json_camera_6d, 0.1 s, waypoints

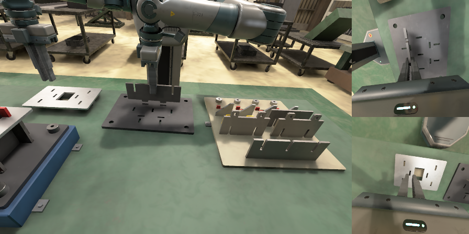R -450 -141 594, -5 80 60, 100 4 3, 13. L -81 -101 618, -5 73 68, -4 68 -74, 6. Camera 358, 6 -80 -60
{"right": {"position": [-0.450, -0.141, 0.594], "rotation": [0.000, -0.596, 0.803, 0.999, 0.044, 0.032], "gripper": 0.013}, "left": {"position": [-0.081, -0.101, 0.618], "rotation": [0.998, 0.070, 0.004, -0.044, 0.675, -0.736], "gripper": 0.006}}

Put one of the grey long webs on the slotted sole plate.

{"right": {"position": [-0.449, -0.141, 0.593], "rotation": [-0.007, -0.597, 0.802, 0.998, 0.044, 0.041], "gripper": 0.013}, "left": {"position": [-0.081, -0.093, 0.622], "rotation": [0.998, 0.069, 0.004, -0.044, 0.676, -0.736], "gripper": 0.000}}
